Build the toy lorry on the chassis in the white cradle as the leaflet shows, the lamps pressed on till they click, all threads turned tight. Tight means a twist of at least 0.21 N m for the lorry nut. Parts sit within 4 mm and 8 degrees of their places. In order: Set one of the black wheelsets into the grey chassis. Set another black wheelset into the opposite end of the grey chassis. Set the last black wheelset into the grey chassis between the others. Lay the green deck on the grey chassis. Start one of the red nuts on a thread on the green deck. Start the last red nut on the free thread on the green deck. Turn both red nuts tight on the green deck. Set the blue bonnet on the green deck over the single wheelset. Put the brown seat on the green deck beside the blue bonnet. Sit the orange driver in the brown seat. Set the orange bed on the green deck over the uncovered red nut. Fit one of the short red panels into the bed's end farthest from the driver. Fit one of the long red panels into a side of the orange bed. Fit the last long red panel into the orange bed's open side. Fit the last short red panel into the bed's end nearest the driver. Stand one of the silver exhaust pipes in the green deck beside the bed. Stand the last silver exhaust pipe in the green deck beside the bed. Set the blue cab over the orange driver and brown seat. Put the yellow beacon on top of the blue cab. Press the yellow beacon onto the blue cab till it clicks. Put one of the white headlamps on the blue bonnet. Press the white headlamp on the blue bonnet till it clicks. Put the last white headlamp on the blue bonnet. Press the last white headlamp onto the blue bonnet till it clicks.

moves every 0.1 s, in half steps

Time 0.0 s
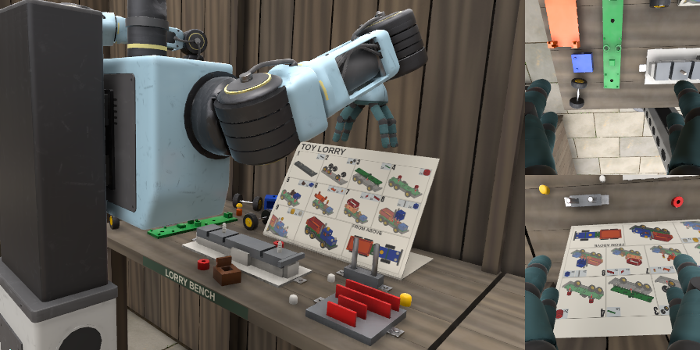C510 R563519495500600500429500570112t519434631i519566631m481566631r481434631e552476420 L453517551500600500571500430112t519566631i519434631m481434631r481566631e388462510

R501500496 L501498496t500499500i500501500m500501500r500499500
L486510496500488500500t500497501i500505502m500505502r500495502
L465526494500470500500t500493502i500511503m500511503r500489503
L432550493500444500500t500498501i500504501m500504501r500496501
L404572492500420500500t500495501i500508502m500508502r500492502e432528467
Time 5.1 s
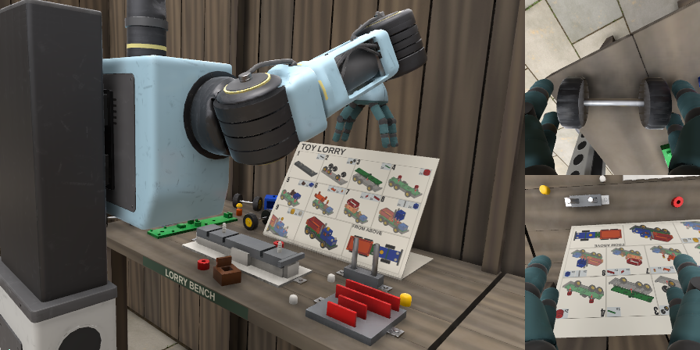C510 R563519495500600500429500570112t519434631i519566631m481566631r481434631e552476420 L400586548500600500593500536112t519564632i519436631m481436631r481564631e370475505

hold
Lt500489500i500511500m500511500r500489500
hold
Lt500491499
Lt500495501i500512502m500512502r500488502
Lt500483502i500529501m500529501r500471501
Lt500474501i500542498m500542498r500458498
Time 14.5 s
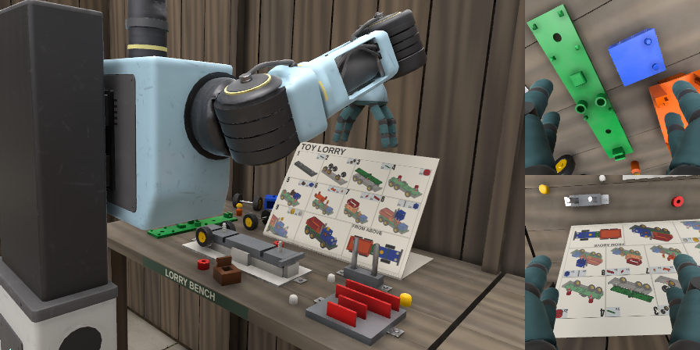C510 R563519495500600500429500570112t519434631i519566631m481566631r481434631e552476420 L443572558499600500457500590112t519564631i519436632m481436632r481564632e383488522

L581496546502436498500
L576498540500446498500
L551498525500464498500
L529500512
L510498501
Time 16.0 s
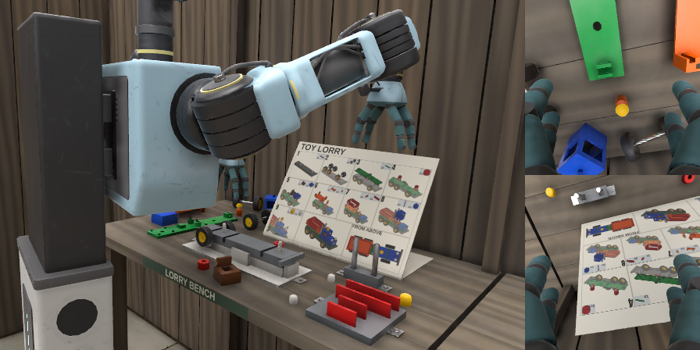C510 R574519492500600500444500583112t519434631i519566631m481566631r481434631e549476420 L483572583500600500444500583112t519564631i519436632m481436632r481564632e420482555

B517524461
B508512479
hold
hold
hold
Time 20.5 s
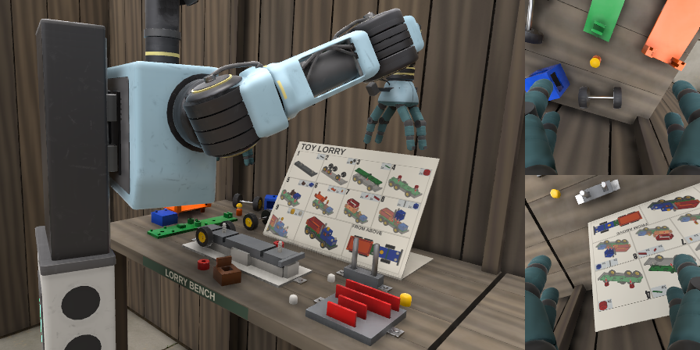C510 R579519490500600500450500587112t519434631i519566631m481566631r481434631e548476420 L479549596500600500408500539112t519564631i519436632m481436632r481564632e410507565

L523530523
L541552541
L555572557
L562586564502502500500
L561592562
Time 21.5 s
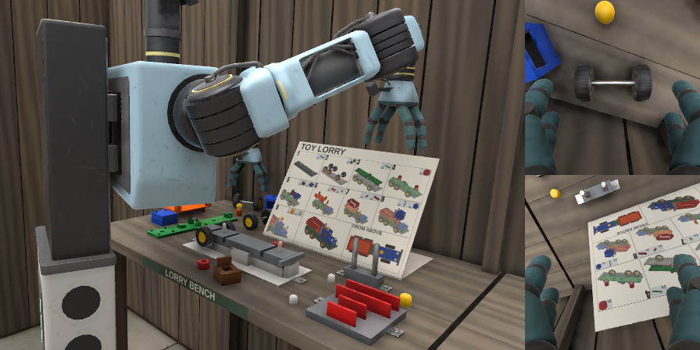C510 R579519490500600500450500587112t519434631i519566631m481566631r481434631e548476420 L494573611500600500408500539112t519564631i519436632m481436632r481564632e430517568

hold
hold
hold
L500516498
L498536498
L498552498
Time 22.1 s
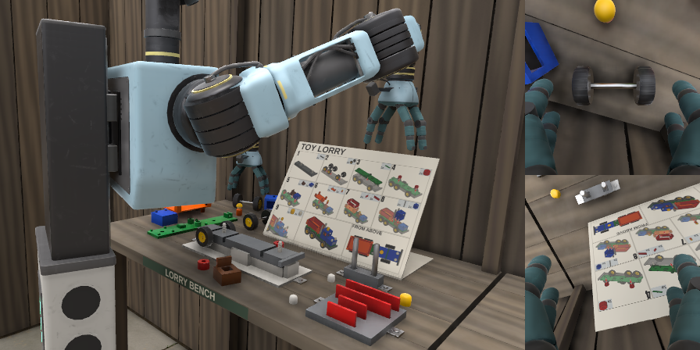C510 R579519490500600500450500587112t519434631i519566631m481566631r481434631e548476420 L494577611500600500408500540112t519564631i519436632m481436632r481564632e430518567

L498554498
L498548498
L498538498
L498524498
hold
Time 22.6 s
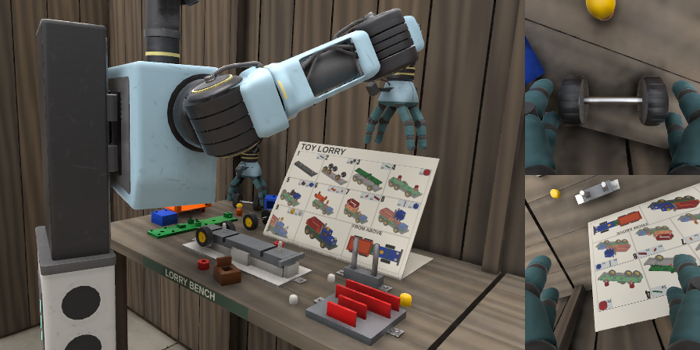C510 R579519490500600500450500587112t519434631i519566631m481566631r481434631e548476420 L494586611500600500408500539112t519564631i519436632m481436632r481564632e431521567

hold
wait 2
Lt500488500i500511499m500511499r500489499
hold
Lt500495500i500510499m500510499r500490499
Lt500497500i500504500m500504500r500496500
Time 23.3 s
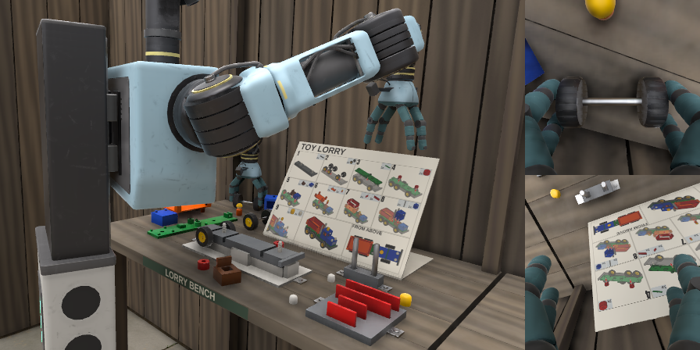C510 R579519490500600500450500587112t519434631i519566631m481566631r481434631e548476420 L494586611500600500408500539094t519555631i519444631m481445631r481555631e431521567

Lt500494501i500506502m500506502r500494502
Lt500485501i500517502m500517502r500482502
Lt500480501i500528501m500527501r500472501
Lt500483501i500526501m500526501r500475501
Lt500486501i500523501m500522501r500479501
L499496496t500488501i500519502m500519502r500483502
L499484496t500490501i500517502m500516502r500485502
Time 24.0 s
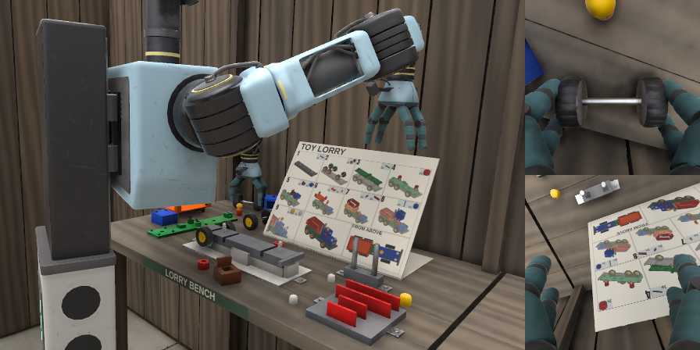C510 R579519490500600500450500587112t519434631i519566631m481566631r481434631e548476420 L494586611500600500408500540091t519552631i519445631m481446631r481553632e431521567

L499464496t500491501i500515502m500515502r500487502
L501440490500502500500m500514502
L502420482500506500500m500515502r500487501
L503412464500514500500t500490501i500517502m500516502r500485501
L505408442500524500500
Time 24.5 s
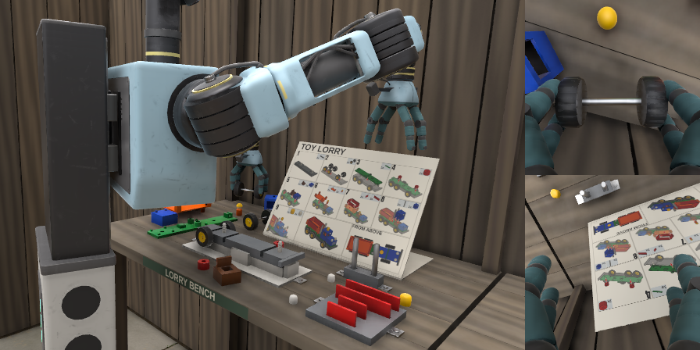C510 R579519490500600500450500587112t519434631i519566631m481566631r481434631e548476420 L494573608500600500410500544091t519552631i519445631m481446632r481553632e429518567

L509422410500536500500t500489501i500518502m500517501
L513440381500548500500
L516462355498558502500e476482501
L516478341498564502500e484488500
L517488333498568502500t500490501i500516502m500516502
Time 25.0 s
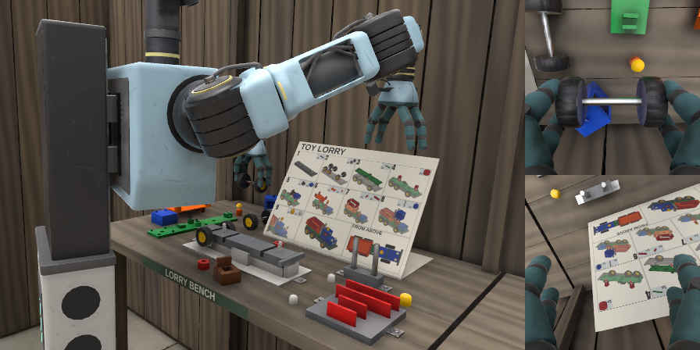C510 R579519490500600500450500587112t519434631i519566631m481566631r481434631e548476420 L497563583500600501431499572091t519552631i519445631m481446631r481553632e422513568

L518492329498570502500
L518494329498570502500
L518494329498570502500
L520494329496570499500
L520494327496572499500
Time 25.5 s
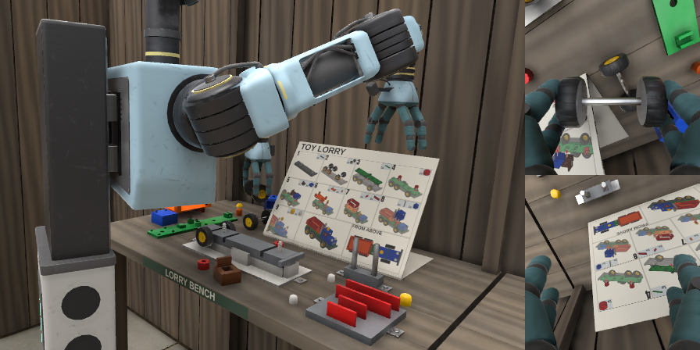C510 R579519490500600500450500587112t519434631i519566631m481566631r481434631e548476420 L502562549500600501473499596091t519552631i519445631m481446632r481553632e427515568

L520494327496572499500
L518494329498570500500
L518494329498570500500
L518494329498570500500i500518501e627512468
L520494327498570502500e636492461
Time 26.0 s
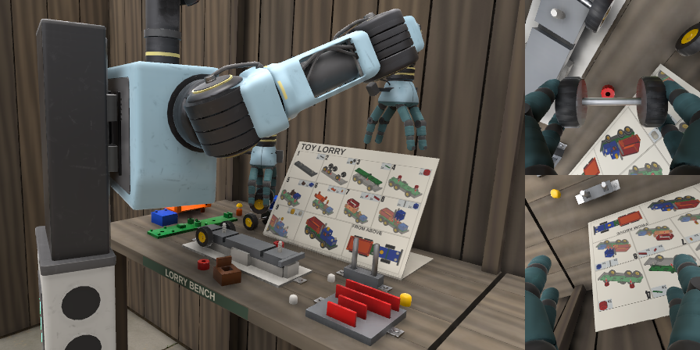C510 R579519490500600500450500587112t519434631i519566631m481566631r481434631e548476420 L506561515500600501522499598091t519552631i519445631m481446632r481553632e447521565

L518494329498570502500e642474447
L517496333500568500500i500517502r500486501e640478433
L516500339498566500500
L513514365498556500500
L509536400498542500500
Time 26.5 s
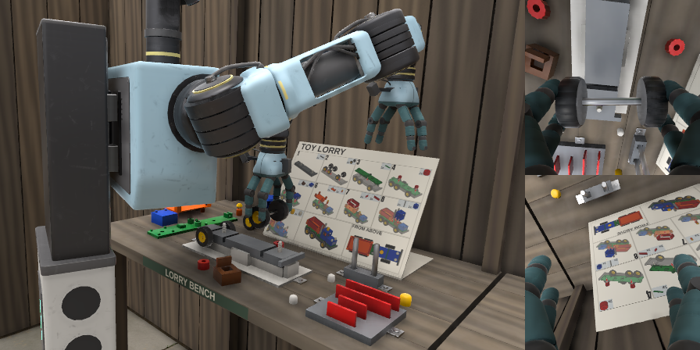C510 R579519489500600500450500587112t519434631i519566631m481566631r481434631e548476420 L510561484500600501562500579091t519552631i519445631m481446632r481553632e474518552

L504554440498524500500
L500564472
L500556488
hold
L498516498
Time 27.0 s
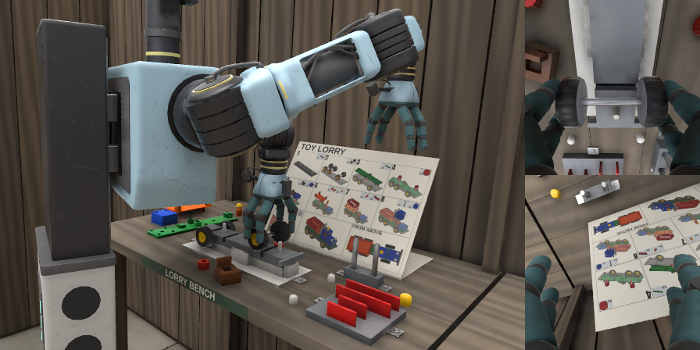C510 R579519489500600500450500587112t519434631i519566631m481566631r481434631e548476420 L510572479500600500567500574091t519552631i519445631m481446632r481553632e478523547

hold
hold
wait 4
L498500502
hold
hold
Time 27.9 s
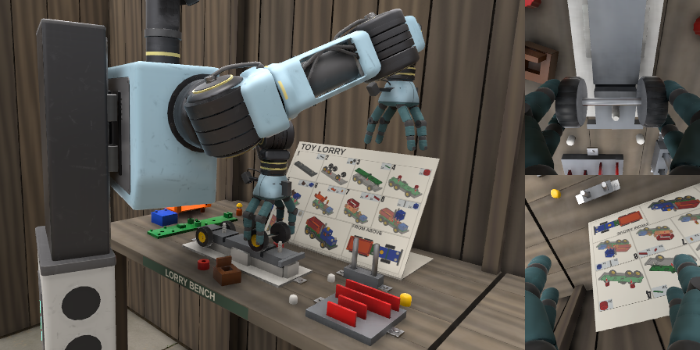C510 R579519489500600500450500587112t519434631i519566631m481566631r481434631e548476420 L510572479500600500567500574091t519552631i519445631m481446632r481553632e477523547

hold
hold
L500500500500502498500
L502502502
L501506504
L502510502500502500500
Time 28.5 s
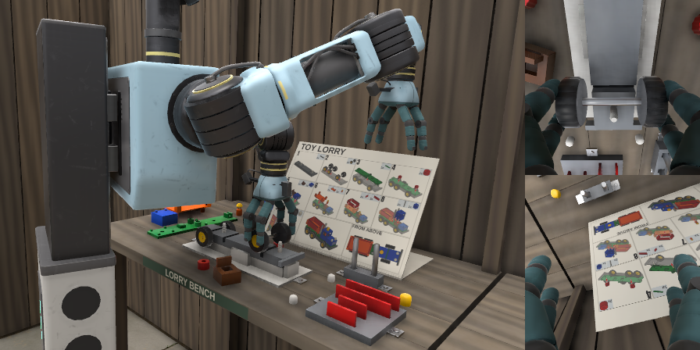C510 R579519489500600500450500587112t519434631i519566631m481566631r481434631e548476420 L511573480500600500568500573091t519552631i519445631m481446632r481553632e477523548

L500514502
L500514500
L498514500
L498514500
L498514500
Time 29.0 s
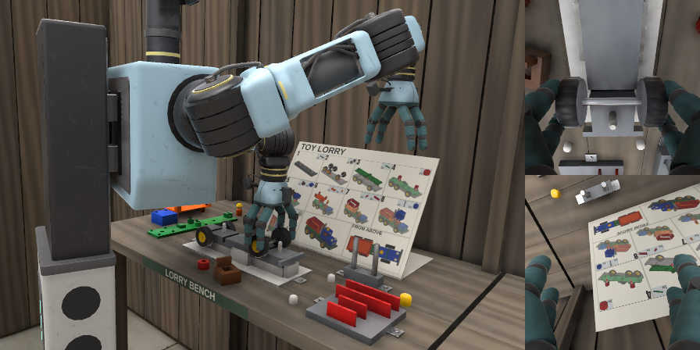C510 R579519489500600500450500587112t519434631i519566631m481566631r481434631e548476420 L511576480500600500569500573091t519552631i519445631m481446632r481553632e477525548

L498514498
L498514498
L498514498
L498514500
L498514500
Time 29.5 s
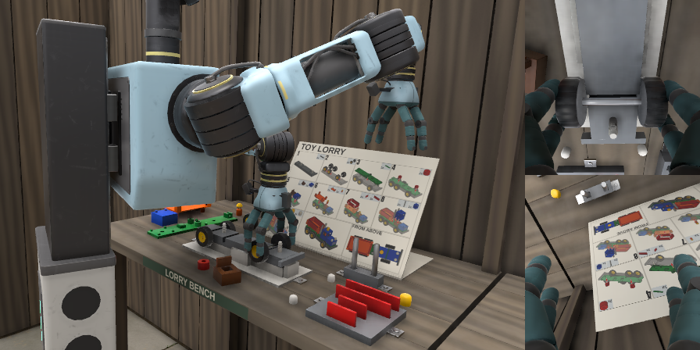C510 R579519489500600500450500587112t519434631i519566631m481566631r481434631e548476420 L511579480500600500569500573091t519552631i519445631m481446632r481553632e476526547

L498514500
L498514500
L498514500
L498514500
L498510500
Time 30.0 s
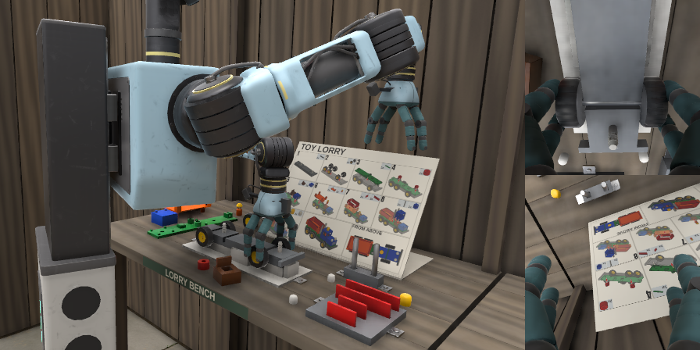C510 R579519489500600500450500587112t519434631i519566631m481566631r481434631e548476420 L511582480500600500569500573091t519552631i519445631m481446632r481553632e476527547

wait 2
Lt500492501i500512502m500511501r500490501
Lt500497501i500504501m500504501r500497501
Lt500501500i500499500m500499500r500501500
Lt500503500i500497500m500497500r500503500
Lt500505500i500495500m500495500r500505500
Lt500512500i500490500m500490500r500511500
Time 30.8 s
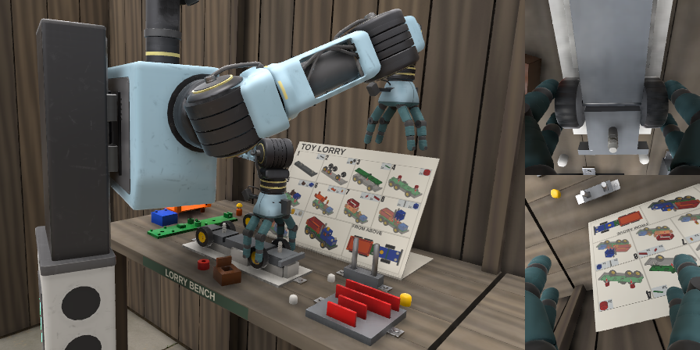C510 R579519489500600500450500587112t519434631i519566631m481566631r481434631e548476420 L511583480500600500569500573098t519556631i519442631m481442631r481557631e475528547

Lt500509500i500494500m500493500r500507500
Lt500505500m500497500
hold
Lt500499500
hold
L498498498
L498492498
L500472502
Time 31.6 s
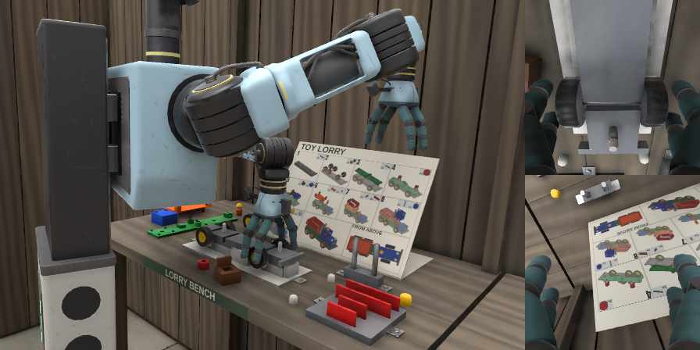C510 R579519489500600500450500587112t519434631i519566631m481566631r481434631e548476420 L511582480500600500568500573112t519564631i519436631m481436632r481564632e476527547

L501448510
L507428537
L515416570
L523414606
L526416630502502500500
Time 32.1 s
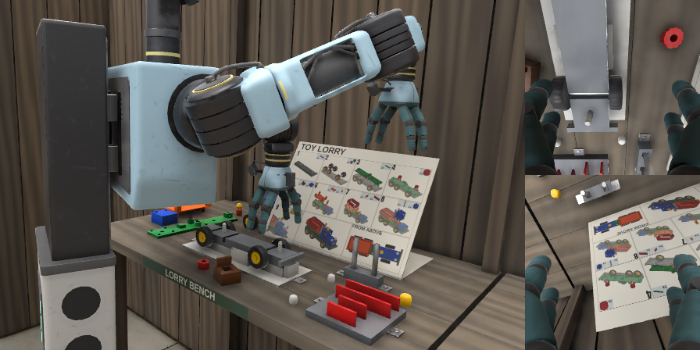C510 R579519489500600500450500587112t519434631i519566631m481566631r481434631e548476420 L514567492500600500569500573112t519564631i519436631m481436632r481564632e472521553

L526424632
L525438624
L519474591
L513508560
L504520531
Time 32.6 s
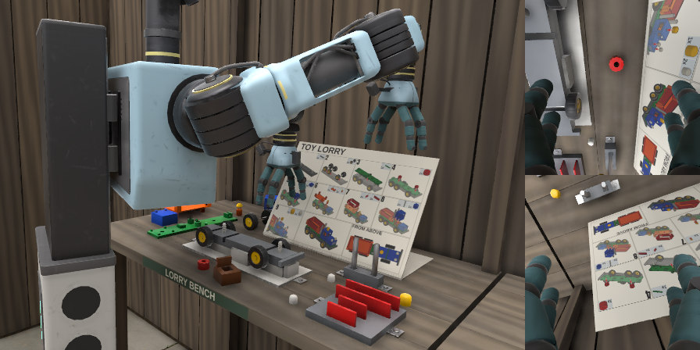C510 R579519490500600500450500587112t519434631i519566631m481566631r481434631e548476420 L518560512500600500569500572112t519564631i519436631m481436632r481564632e461515561

hold
L500506502
hold
hold
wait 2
B499500500
